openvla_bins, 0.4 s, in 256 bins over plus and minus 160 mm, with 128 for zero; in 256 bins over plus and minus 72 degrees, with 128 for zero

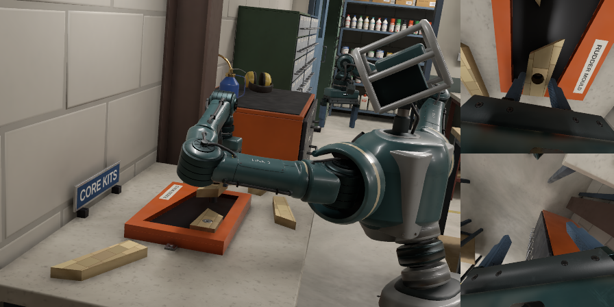R 367 -101 1877, -10 96 25, -93 0 -36, 110. L -38 71 1454, -9 96 25, -95 -16 27, 45. Base. Camera 509, 10 -96 -24

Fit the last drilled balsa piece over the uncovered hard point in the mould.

128 128 128 128 128 128 255 127 129 127 128 128 128 90 128 128 128
